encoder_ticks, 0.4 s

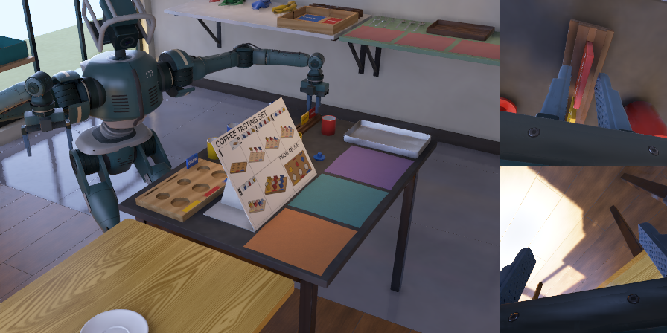R joints 124 88 -91 125 -69 116 -123, 284 -374 213, -1 -1 -100, 25 97 -1, 110. L joints 88 97 -89 59 91 -90 -107, 253 740 58, -1 0 -100, 93 37 -1, 26. Torso joints 244. Base. Camera 1945 -839 1007, -71 52 -47, 59 80 0
3463,3052,1007,3475,1267,3370,646,110,3052,3152,1032,2715,3078,1027,835,26,244,0,0,2048

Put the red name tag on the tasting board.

3463,3052,1007,3475,1267,3370,646,110,3041,3152,1015,2716,3095,1051,836,26,244,0,0,2048
